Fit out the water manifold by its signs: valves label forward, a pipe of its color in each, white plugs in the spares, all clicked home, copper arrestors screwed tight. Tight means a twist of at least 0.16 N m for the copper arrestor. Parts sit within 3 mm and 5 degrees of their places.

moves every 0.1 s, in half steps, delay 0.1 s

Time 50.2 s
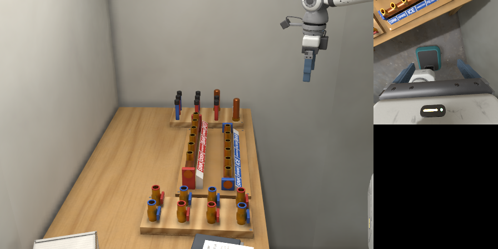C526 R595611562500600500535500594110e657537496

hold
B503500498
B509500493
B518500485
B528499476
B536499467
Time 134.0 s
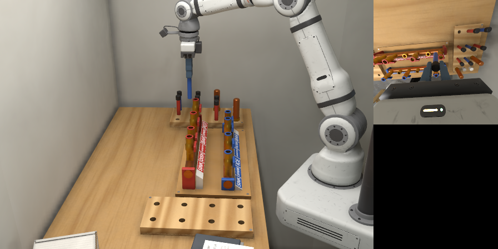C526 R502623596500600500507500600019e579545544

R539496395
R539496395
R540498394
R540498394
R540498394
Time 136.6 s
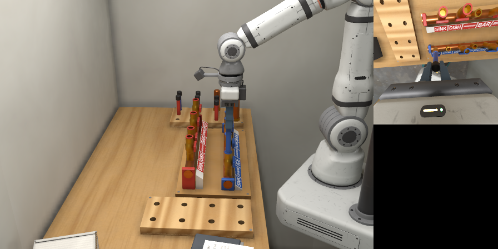C526 R529636523500600500507500600019e612537523

R500520500
R500518500
R500516500
R500522500
R500528500
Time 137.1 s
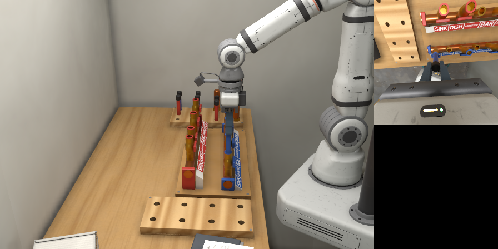C526 R529639523500600500507500600019e610537523

hold
hold
R500510500
R500498500
R500494500
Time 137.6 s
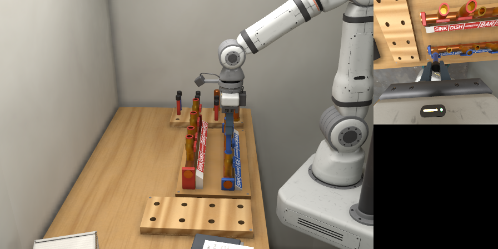C526 R529640523500600500507500600019e611537523

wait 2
R500496500500500500511
hold
R500494500
R502490501
R502480501
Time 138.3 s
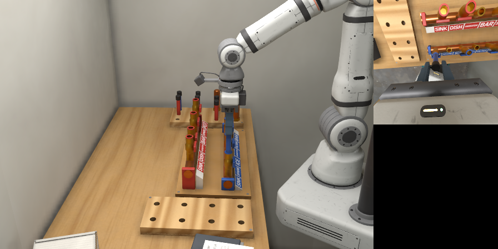C526 R529638523500600500507500600030e612537523

R502462501
R500434506
R497414516
R490424545
R484448576
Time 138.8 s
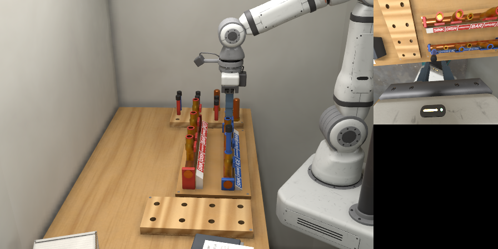C526 R529622527500600500507501600030e617537523

R479480596
R480504605
R480522605
R480530605
R478534603
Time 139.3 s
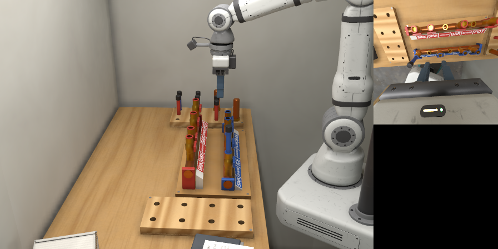C526 R523622554500600499507501600030e607537525

R478534603
R480536602
R481536603
R481534603
R478534603
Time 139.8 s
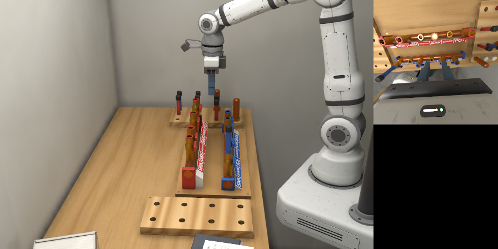C526 R518631581500600499507501600030e592540535

R478536603
R480536602
R480534602
R480534602
R480536602
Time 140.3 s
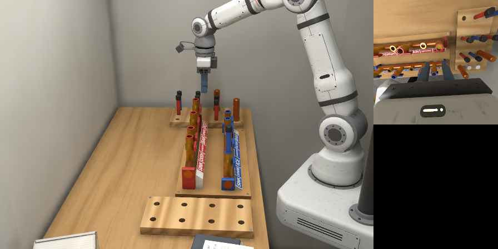C526 R512639608500600499507501600030e578547552

R478536601
R480538599
R482542593
R486550573
R491552550
